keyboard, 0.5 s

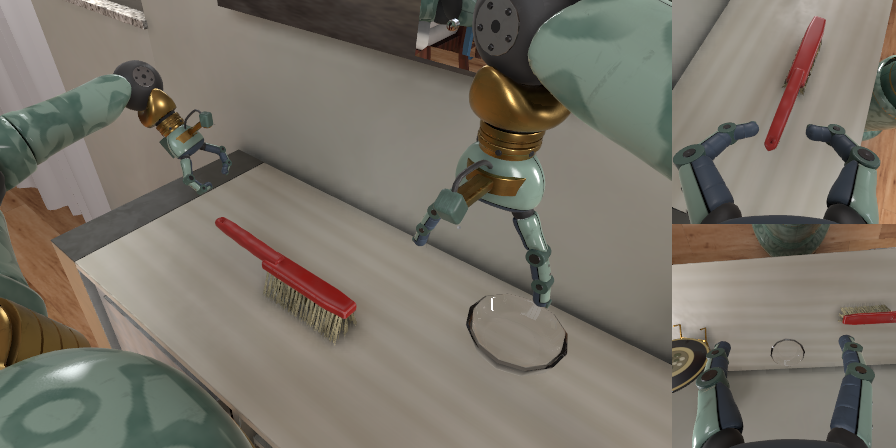R 107 242 266, 0 100 0, -76 0 65, 83, tips 0 -49 96, 0 49 97. L -166 396 603, 61 76 -25, -38 0 -93, 33, tips 0 21 84, 0 -23 84. Camera 553, 1 61 79, 100 -1 0

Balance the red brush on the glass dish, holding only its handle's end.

L> d2 f43 w5 k4 e15 l8 z2 thumb 0 6 2 index 0 -6 2
